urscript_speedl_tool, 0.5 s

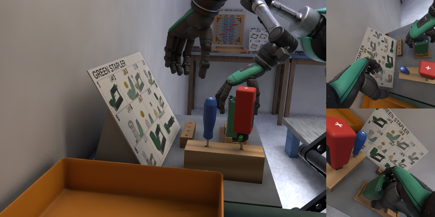R 219 254 895, 1 100 0, -99 1 13, 75, tips 15 2 124, 21 92 126, 4 91 126, -13 92 121, -27 90 109. L 68 116 722, -3 99 -10, 44 -8 -90, 61, tips 15 -9 124, 21 -84 125, 4 -85 125, -12 -86 122, -27 -87 109. Base. Camera 1186, 1 27 96, 100 -2 0

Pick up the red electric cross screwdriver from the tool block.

speedl(in_tool([-0.009, 0.001, -0.106, 0.00, 0.00, -0.02]), a=5) # right
rq_move(57) # right
set_thumb([0.000, 0.000, 0.000]) # right
set_index([0.000, 0.000, 0.000]) # right
set_middle([0.000, 0.000, 0.000]) # right
set_ring([0.000, 0.000, 0.000]) # right
set_little([0.000, 0.000, 0.000]) # right
speedl(in_tool([0.046, 0.011, -0.004, 0.07, 0.01, -0.38]), a=5) # left
rq_move(94) # left
set_thumb([0.000, 0.000, 0.000]) # left
set_index([0.000, 0.000, 0.000]) # left
set_middle([0.000, 0.000, 0.000]) # left
set_ring([0.000, 0.000, 0.000]) # left
set_little([0.000, 0.000, 0.000]) # left
set_base([0.000, 0.000, 0.000])
